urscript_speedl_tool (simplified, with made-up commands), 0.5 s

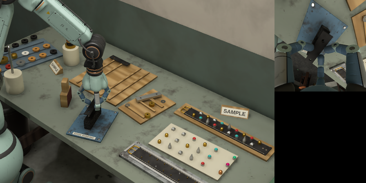R -133 1049 1371, -1 100 0, 95 1 -31, 25, tips 0 -26 133, 14 11 131, -15 11 131. Base. Camera 1133, 1 58 81, 100 -2 0

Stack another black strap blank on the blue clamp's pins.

speedl(in_tool([0.000, 0.000, 0.047, 0.00, 0.00, 0.00]), a=5)
rq_move(201)
set_thumb([0.000, -0.012, 0.005])
set_index([0.014, 0.009, 0.004])
set_middle([-0.016, 0.008, 0.004])
set_base([0.000, 0.000, 0.000])
